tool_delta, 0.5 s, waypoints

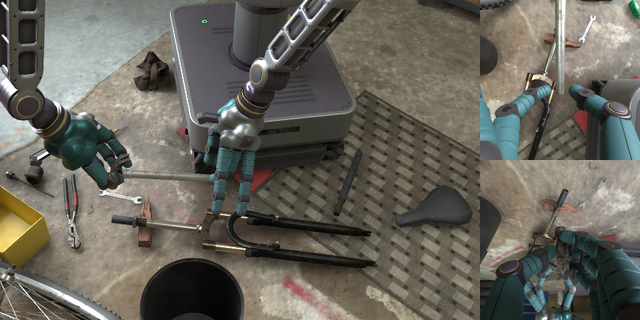R -259 1101 873, 44 89 16, -34 0 94, 20, tips 0 -21 231, 37 11 231, 0 27 236, -37 11 231. L 3 1149 944, -36 93 -9, -25 0 97, 38, tips 0 34 232, 37 -164 207, 0 -32 235, -37 -165 206. Camera 1402, 5 76 65, 100 -7 0

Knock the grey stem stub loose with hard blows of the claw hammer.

R499500498500499500485t500515494i500500500m500477491r500498499 L499501543501500500501t500499500m500501500r500500500
